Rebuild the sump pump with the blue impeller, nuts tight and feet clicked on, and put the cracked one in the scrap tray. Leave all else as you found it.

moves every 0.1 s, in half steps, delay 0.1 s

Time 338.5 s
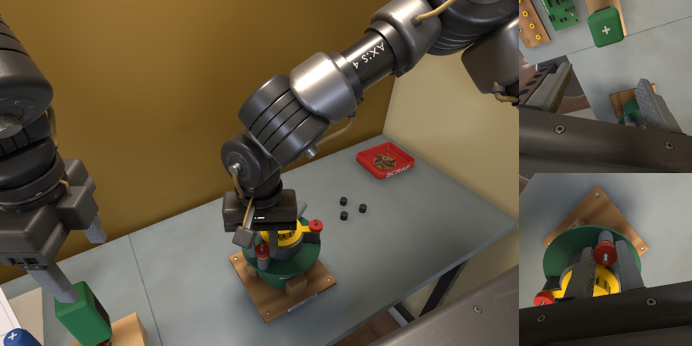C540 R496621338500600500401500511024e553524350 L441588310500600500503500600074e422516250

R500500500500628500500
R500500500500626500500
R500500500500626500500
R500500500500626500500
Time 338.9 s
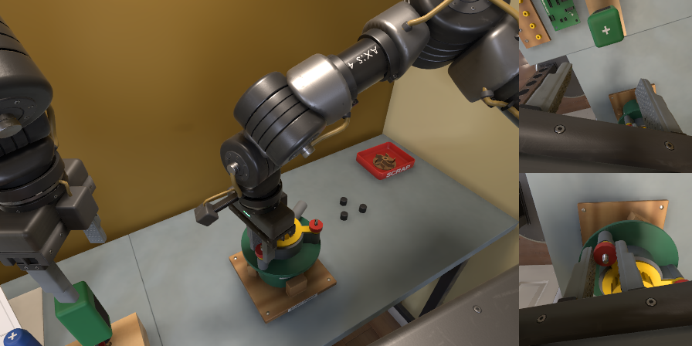C540 R496621338500600500444500583024e553530355 L441588310500600500503500600074e422516250

R500500500499628502500
R500500500499628502500e499518513
R502500501500628500500e500506504
R500500500500630500500e500500500
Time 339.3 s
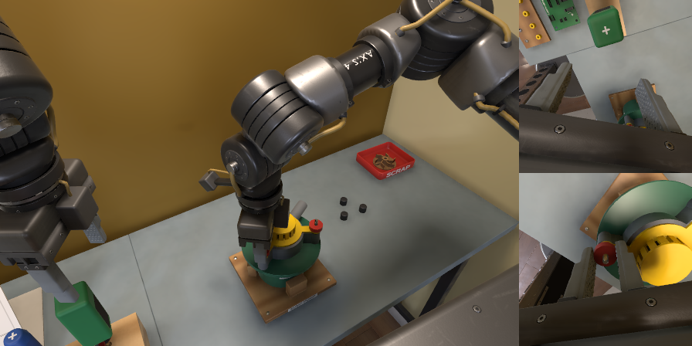C540 R496621338500600500527500596024e552535358 L441588310500600500503500600074e422516250

R500500500500628500500e502500501
R500500500500628500500e502500501
R500500500500628500500e502500501
R500500500500628500500e502500501
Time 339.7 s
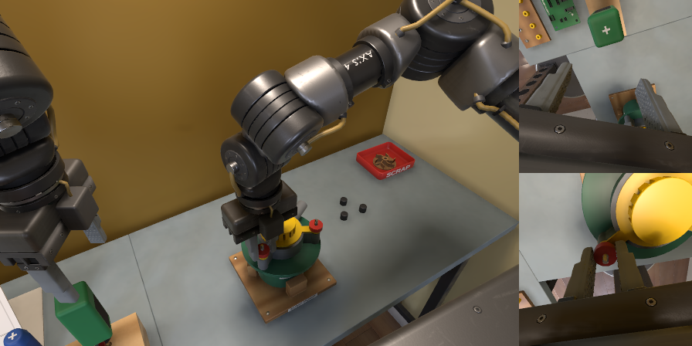C540 R496621338500600500591500541024e552535358 L441588310500600500503500600074e422517250

R500500500500628500500e502500501
R500500500500628500500e502498501
R500500500500628500500e502498501
R500500500500628500500e502500501
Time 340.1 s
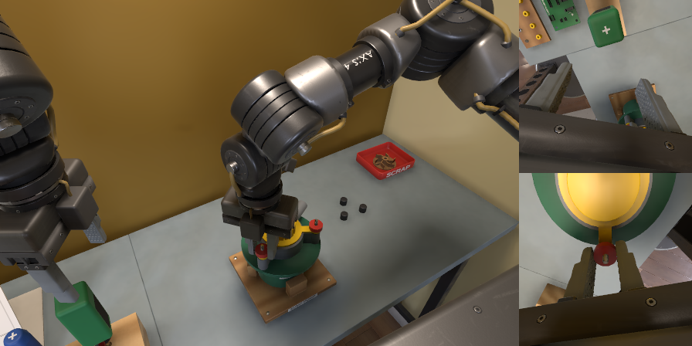C540 R496621338500600500590500457024e552535358 L441587310500600500503500600074e422516250

R500500500500628500500e502500501
R500500500500630500500e502500501
R500500500500628500500e502498501
R500500500500628500500
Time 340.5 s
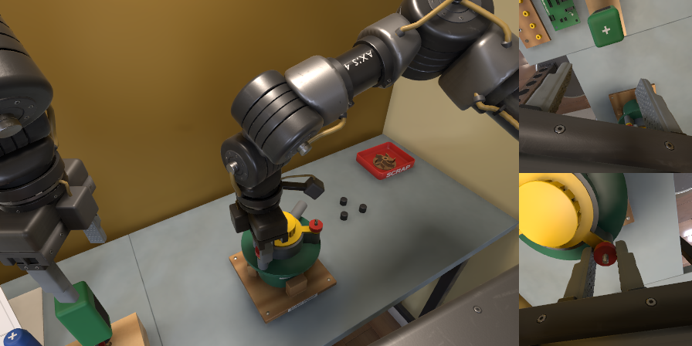C540 R496621338500600500524500403024e552535358 L441588310500600500503500600074e422516250

R500500500500618500500e499510506
R500500500500580500500
hold
R500500500500508500500
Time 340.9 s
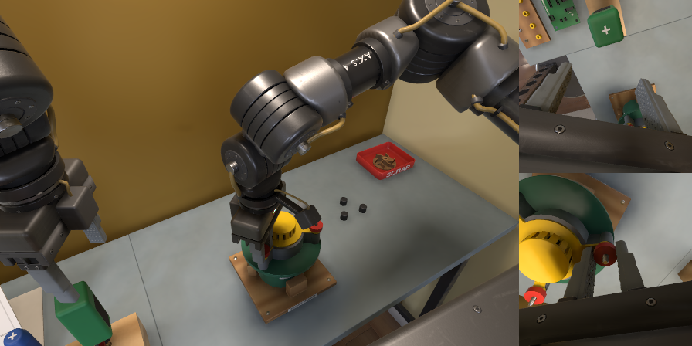C540 R496621338500600500459500409024e552536359 L441588310500600500503500600074e422517250

hold
hold
hold
R500500500500450500510
R500500500500402500507e505476487
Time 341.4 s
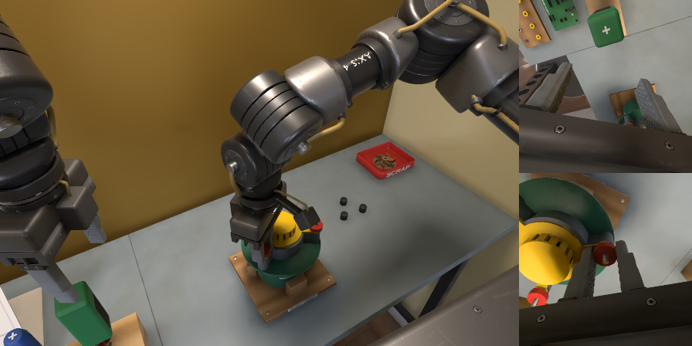C540 R496621338500600500458500409024e552537359 L441588310500600500503500600074e422517250

R500500500500374500500
R500498500500372500500
R500498500500372500500e505472480
R502500501500372500500
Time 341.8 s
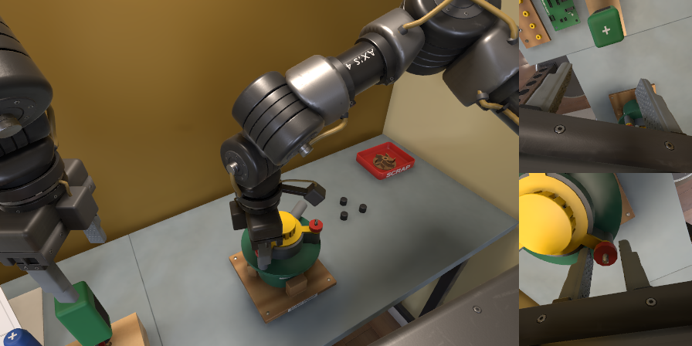C540 R496621338500600500529500404031e553532356 L441588310500600500503500600074e422516250

R503500499500372500500
R501500498500374500500e504472477
R500500500500372500500
R500500500500374500500
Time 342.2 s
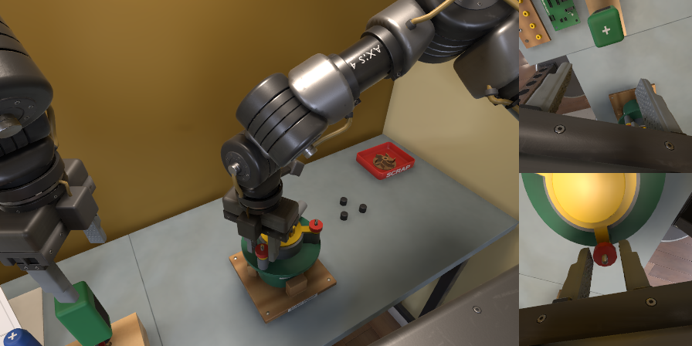C540 R496621338500600500592500462031e553527352 L441588310500600500503500600074e422517250

R500500500500372500500e503474474
R500500500499374502500
R500498500499372502500e502486485
R502498501500370500500e501498498
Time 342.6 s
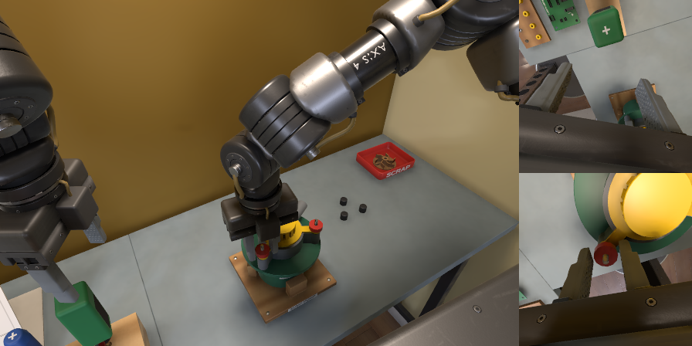C540 R496622338500600500589500545031e553522347 L441588310500600500503500600074e422516250

R502500501500372500500
R500500500500372500500e501502503
R500500500500372500500
R498498499500372500500e501502503
